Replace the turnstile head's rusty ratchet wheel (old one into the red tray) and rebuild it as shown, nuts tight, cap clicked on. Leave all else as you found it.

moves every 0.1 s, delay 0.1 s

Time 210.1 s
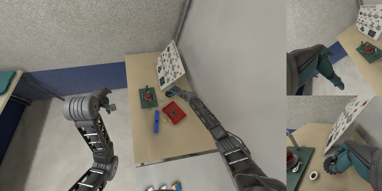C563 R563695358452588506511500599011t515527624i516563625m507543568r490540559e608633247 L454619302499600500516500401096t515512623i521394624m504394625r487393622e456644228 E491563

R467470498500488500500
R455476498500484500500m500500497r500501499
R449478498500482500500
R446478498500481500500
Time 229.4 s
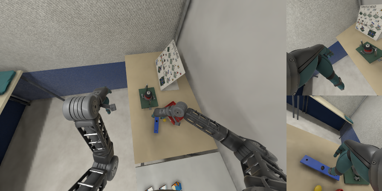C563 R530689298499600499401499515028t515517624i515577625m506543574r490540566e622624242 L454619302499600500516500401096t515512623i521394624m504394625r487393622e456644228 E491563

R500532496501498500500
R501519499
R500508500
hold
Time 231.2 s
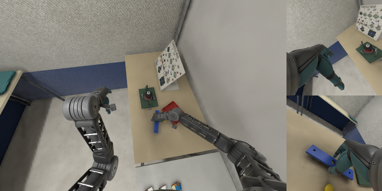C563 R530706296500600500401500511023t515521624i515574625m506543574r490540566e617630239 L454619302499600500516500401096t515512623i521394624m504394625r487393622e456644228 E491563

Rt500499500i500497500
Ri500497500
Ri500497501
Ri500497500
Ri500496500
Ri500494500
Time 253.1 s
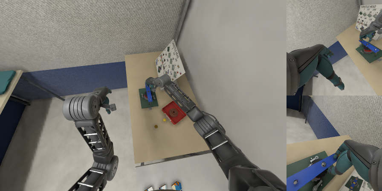C563 R514680362500600500435500576022t515520624i515570625m507543574r490540566e582627271 L454619302499600500516500401096t515512623i521394624m504394625r487393622e456644228 E491563

R495499518i500504501
R503500514i499506501
R508499514i499507501
R512499513i498507500
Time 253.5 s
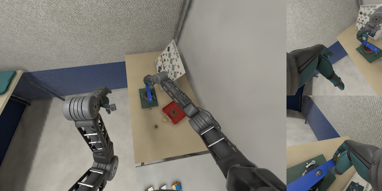C563 R511679368499600499434500575023t515520624i517572625m507543574r490540566e576624276 L454619302499600500516500401096t515512623i521394624m504394625r487393622e456644228 E491563

R515500509
R515501502i498499500
R514502496i499496500
R512501491i500495500
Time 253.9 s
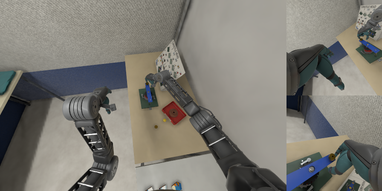C563 R516679371500600500435500576027t515520624i514581626m507543574r490540566e576623277 L454618302499600500516500401096t515512623i521394624m504394625r487393622e456644228 E491563

R512501486i501492499
R502502478i502490499
R489502471i502489499
R477502482i502492500
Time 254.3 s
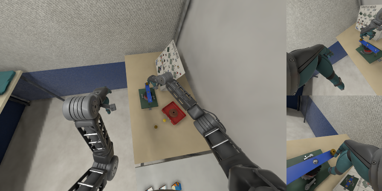C563 R519679366500600500435500576024t515520624i514574625m507543574r490540566e582626273 L455619302500600500516500401096t515512623i521394624m504394625r487393622e456644228 E491563

R476501503i501499500
R486498519i500502501
R495498518i500504500
R503499515i499507501
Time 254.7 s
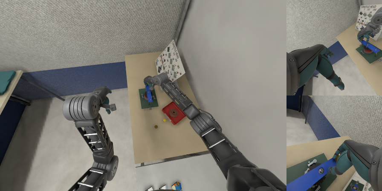C563 R511680366500600500435500576021t515520624i516569625m507543574r490540566e578626273 L454618302499600500516500401096t515512623i521394624m504394625r487393622e456644228 E491563

R507500514i499506501
R512499513i498506501
R515500509i498502500
R515501502i498499499
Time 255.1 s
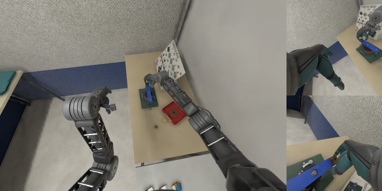C563 R513679371500600500434500576026t515520624i516579626m507543574r490540566e575623276 L454618302499600500516500401096t515512623i521394624m504394625r487393622e456644228 E491563

R514501497i499496499
R513501491i500495499
R511501486i501492500
R503501478i501490500e518508488
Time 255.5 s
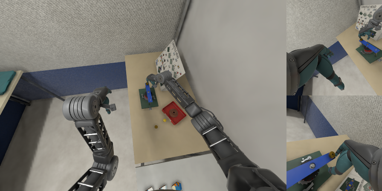C563 R518679370500600500435500576028t515520624i513582625m507543574r490540566e578624275 L454618302499600500516500401096t515512623i521394624m504394625r487393622e456644228 E491563

R490501471i502489500
R484502474i502491499
Ri501498500
Ri500502500
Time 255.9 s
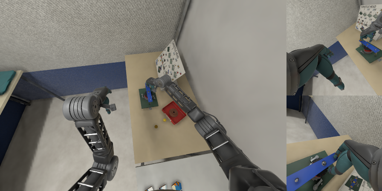C563 R515680361500600500435500576022t515520624i515571625m507543574r490540566e584628270 L454619302499600500516500401096t515512623i521394624m504394625r487393622e456644228 E491563

Ri500504501
Ri500503500
hold
hold
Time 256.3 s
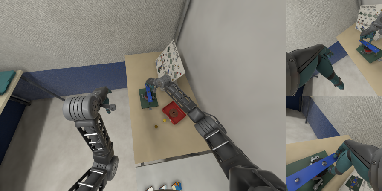C563 R515680361500600500435500576024t515520624i515574625m507543574r490540566e584628270 L454619302499600500516500401096t515512623i521394624m504394625r487393622e456644228 E491563

R493500507
R485500515
R485499520
R494499518
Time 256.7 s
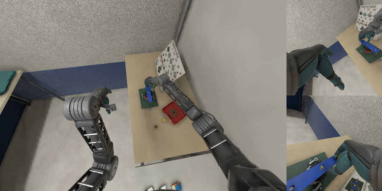C563 R512680365500600500435500576023t515520624i516572625m507543574r490540566e580626272 L454619302499600500516500401096t515512623i521394624m504394625r487393622e456644228 E491563

R503500515i499502501
R508500513i499503501
R512500511
R515500507i498500500
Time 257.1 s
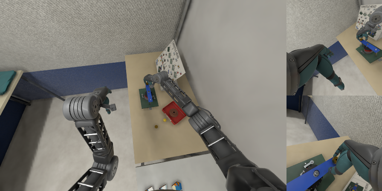C563 R512680370500600500434500575025t515520624i516577626m507543574r490540566e575623276 L454619302499600500516500401096t515512623i521394624m504394625r487393622e456644228 E491563

R515501501i499497499
R514501497i499495499
R513502491i500493499
R512502486i501491499
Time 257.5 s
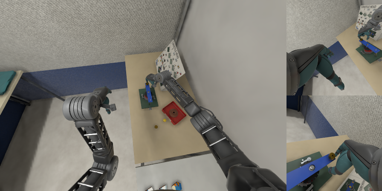C563 R516679371500600500435500576028t515520624i513581626m507543574r490540566e577623276 L454619302499600500516500401096t515512623i521394624m504394625r487393622e456644228 E491563

R503502478i502489499
R489502471i502488499
R478502481i502492499
R477501503i501499500
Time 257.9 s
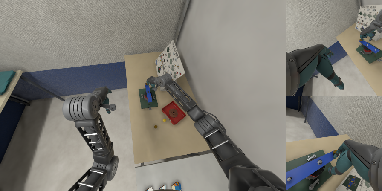C563 R516680363500600500435500576022t515520624i515570625m507543574r490540566e583627271 L454619302499600500516500401096t515512623i521394624m504394625r487393622e456644228 E491563

R486499518i500504501
R495499518
R503500514i499507501
R508499514i498507501
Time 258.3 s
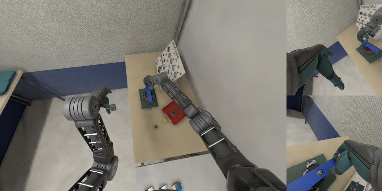C563 R511680367500600499434500576022t515520624i516569625m507543574r490540566e576625275 L454619302499600500516500401096t515512623i521394624m504394625r487393622e456644228 E491563

R512499512i498507501
R515500508i498503500
R515501501i499499499
R514502497i499496499
